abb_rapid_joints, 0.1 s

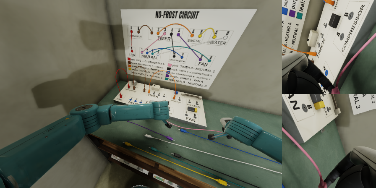R joints 29 65 -41 130 17 -99 53, 405 -405 59, -13 -47 -87, 97 -26 0, 0, tips 15 37 124, 16 59 126, 7 44 64. L joints 69 3 -82 91 16 -103 53, 506 12 59, 12 47 -87, -97 23 0, 0, tips 15 -37 125, 16 -58 126, 7 -45 63. Torso joints 322. Base. Camera 146 9 525, 74 7 -66, 10 -100 0
T_ROB_R: MoveAbsJ [29.4,65.2,-41.3,129.8,17.0,-99.5,52.8], vmax, fine, tool0;
T_ROB_R: g_MoveTo 0.0;
T_ROB_R: Set_thumb [14.9,36.9,124.1];
T_ROB_R: Set_index [15.6,59.0,125.8];
T_ROB_R: Set_middle [6.6,44.2,63.6];
T_ROB_L: MoveAbsJ [68.5,3.5,-82.1,90.7,16.0,-103.3,52.6], vmax, fine, tool0;
T_ROB_L: g_MoveTo 0.0;
T_ROB_L: Set_thumb [15.1,-36.5,124.7];
T_ROB_L: Set_index [16.1,-57.7,126.2];
T_ROB_L: Set_middle [6.6,-44.8,63.2];
Set_torso [321.7];
Set_base [0.0,0.0,0.0];

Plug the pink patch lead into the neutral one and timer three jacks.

T_ROB_R: MoveAbsJ [29.5,65.1,-41.2,129.8,17.2,-99.7,52.7], vmax, fine, tool0;
T_ROB_R: Set_thumb [15.9,42.8,122.1];
T_ROB_R: Set_index [16.7,51.7,123.5];
T_ROB_R: Set_middle [6.6,45.2,63.1];
T_ROB_L: MoveAbsJ [68.5,3.6,-81.7,90.9,16.3,-103.3,52.5], vmax, fine, tool0;
T_ROB_L: g_MoveTo 0.1;
T_ROB_L: Set_thumb [16.6,-50.7,119.7];
T_ROB_L: Set_index [18.3,-43.4,120.8];
T_ROB_L: Set_middle [6.6,-44.9,63.2];
